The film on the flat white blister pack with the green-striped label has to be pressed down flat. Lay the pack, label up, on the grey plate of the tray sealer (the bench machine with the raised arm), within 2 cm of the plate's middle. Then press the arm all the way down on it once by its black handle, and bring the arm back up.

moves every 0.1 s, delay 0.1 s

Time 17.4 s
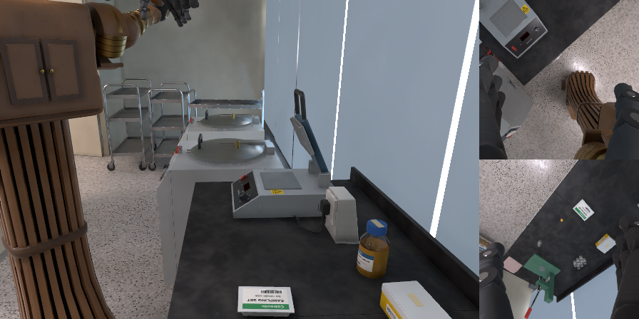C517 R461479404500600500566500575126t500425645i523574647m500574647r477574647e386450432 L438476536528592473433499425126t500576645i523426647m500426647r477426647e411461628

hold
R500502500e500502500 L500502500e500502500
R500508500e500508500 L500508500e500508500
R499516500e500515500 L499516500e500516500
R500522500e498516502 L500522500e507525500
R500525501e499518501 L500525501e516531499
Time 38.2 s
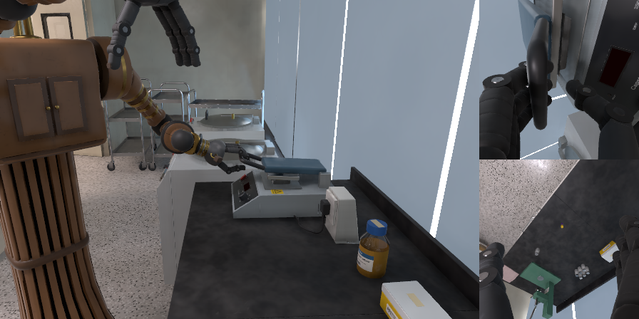C517 R461505404500600500566500575126t500425645i523574647m500574647r477574647e385475432 L500599541588542521458591498015t500517645i523485647m500484647r477485646e413578607

L497513502499502500500
L498510502i500503499
Li500506498m500508498r500515496
L499509502i500508497m500510497r500516496
L499506502i500509498m500511497r500517496
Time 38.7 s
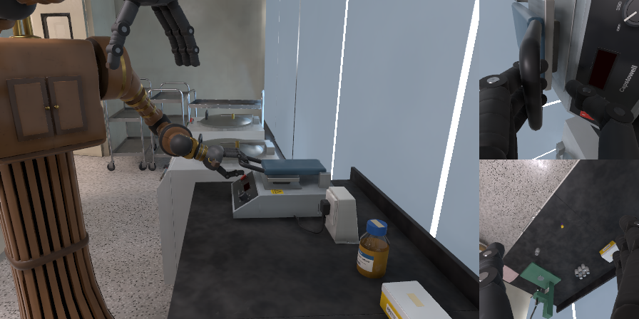C517 R461504404500600500566500575126t500425645i523574647m500574647r477574647e385475432 L499602541589541518458591498021t500517645i523479648m500478648r477479647e410577608

L502495502501498500500i500509498m500512497r500518496
L506481501502495500500i500509498m500512497r500519495
L509464500502494500500i500506498m500509497
L511452499503494501500i500499500
L514448499503494502500i500497501m500502500r500509497
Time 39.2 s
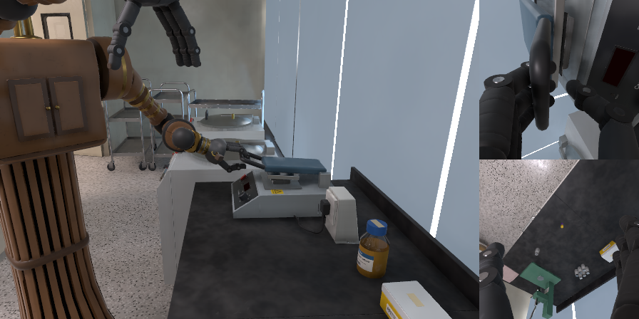C517 R461505404500600500566500575126t500425645i523574647m500574647r477574647e385475432 L501594541588542524457590498010t500517645i523488645m500489645r477489645e419575607

L517448499502495502500i500496501m500500501r500507497
L521449499502496502500m500498501r500506498
L524450500501497502500m500497501r500505498
L528451501500498503500m500496501r500504498
L531453502500499503500m500496501r500503498
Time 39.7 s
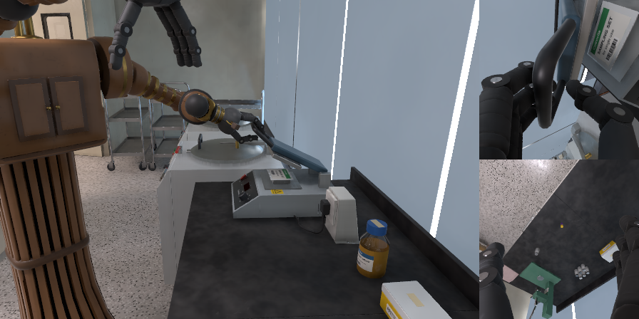C517 R462505404500600500566500575126t500425645i523574647m500574647r477574647e385475432 L513567541583546532453588497010t500517645i523485646m500489645r477489646e444554605

L534456502500501503500m500497501r500503498
L537460502499502504500r500503498
L538464503498503504500r500502498
L539469502497504503500m500499500
L534476502498503502500r500502499
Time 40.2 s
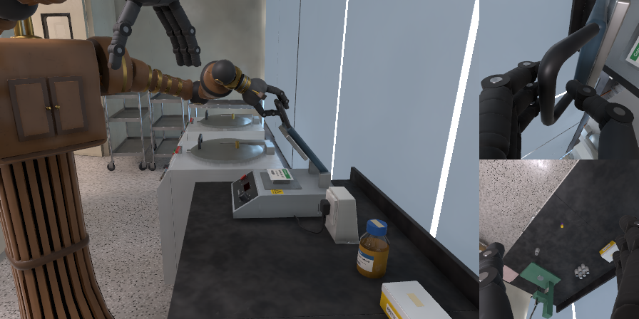C517 R462505404500600500566500575126t500425645i523574647m500574647r477574647e385475432 L533547543579553529445583497014t500517645i523484646m500485647r477487646e455542601

R498499500 L527482502498503502500
L522485502498503501500r500502499
R498499500 L518488502498502501500
R498500500 L511492500
L504495498500501499500r500502499
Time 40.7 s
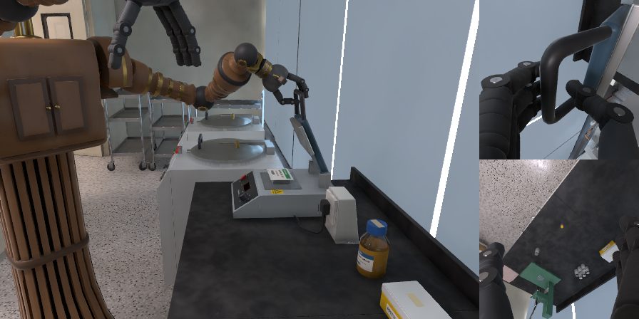C517 R462504404500600500566500575126t500425645i523574647m500574647r477574647e386476432 L548539544578559522440580496015t500517645i523484646m500485647r477485646e459547592

Lr500498501
hold
hold
L500500502
L498498502t500508500i500492500m500492500r500491500
